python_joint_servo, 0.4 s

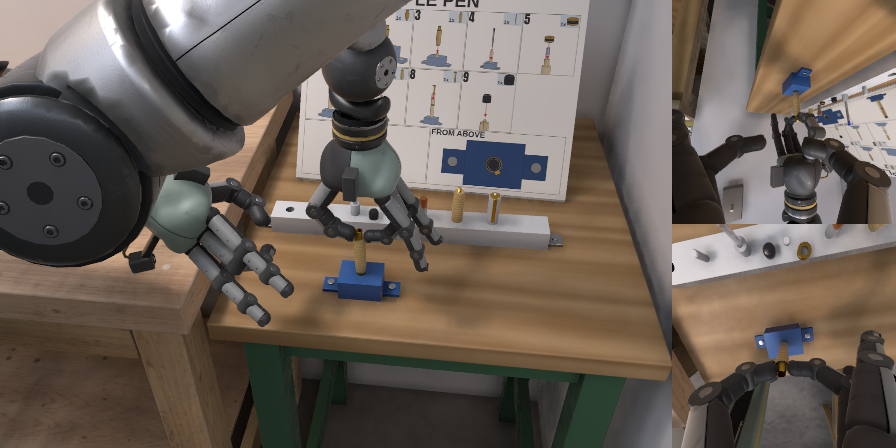R joints -9 122 -13 131 -52 9 -119, 342 -434 900, 1 0 -100, -30 -95 -1, 9, tips 0 -16 128, 23 89 140, 0 11 129, -23 78 145. L joints 77 -5 -94 113 -37 -39 7, 295 -329 954, 15 -81 -57, 99 12 8, 36, tips 0 28 129, 23 -103 129, 0 -26 130, -23 -103 129. Torso joints 690. Base. Camera -276 -383 1405, 79 -3 -61, -6 -100 -4
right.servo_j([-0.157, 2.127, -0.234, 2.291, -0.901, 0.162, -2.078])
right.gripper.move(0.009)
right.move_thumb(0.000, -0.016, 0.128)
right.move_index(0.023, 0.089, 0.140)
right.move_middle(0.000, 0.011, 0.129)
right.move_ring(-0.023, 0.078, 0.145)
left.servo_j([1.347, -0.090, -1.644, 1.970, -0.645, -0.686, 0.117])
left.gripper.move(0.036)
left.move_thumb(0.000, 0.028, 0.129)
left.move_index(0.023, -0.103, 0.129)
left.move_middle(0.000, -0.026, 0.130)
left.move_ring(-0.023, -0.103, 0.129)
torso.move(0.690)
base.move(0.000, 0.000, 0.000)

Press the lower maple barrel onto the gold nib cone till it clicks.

right.servo_j([-0.149, 2.132, -0.238, 2.298, -0.906, 0.166, -2.073])
right.gripper.move(0.000)
right.move_thumb(0.000, 0.004, 0.115)
right.move_middle(0.000, -0.019, 0.108)
right.move_ring(-0.023, 0.079, 0.145)
left.servo_j([1.349, -0.089, -1.642, 1.976, -0.648, -0.689, 0.121])
left.move_thumb(0.000, 0.027, 0.129)
